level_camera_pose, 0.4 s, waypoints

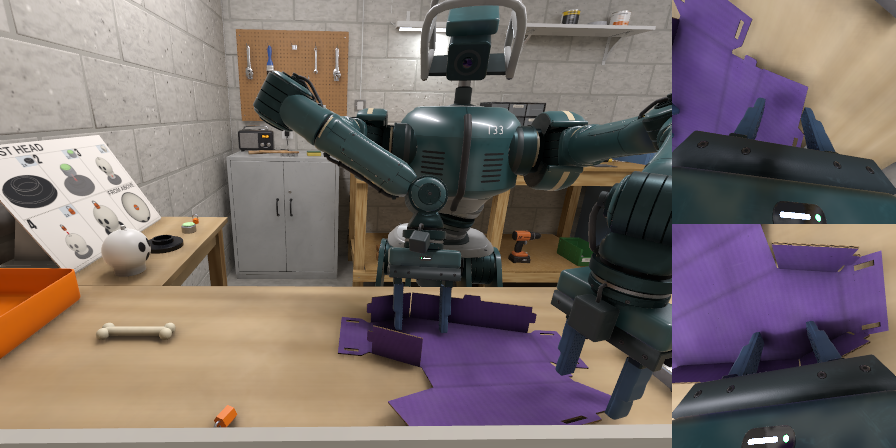R 144 325 481, -3 94 -35, -99 0 10, 61. L 294 288 312, -1 100 4, 27 4 -96, 52. Base. Camera 341, 0 31 95, 100 -2 0
R536581370497594465401500510061 L573572328499600504527504404052 B500500500

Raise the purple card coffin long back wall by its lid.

R536584370497594466401501511060 L574571338500600501506501400051
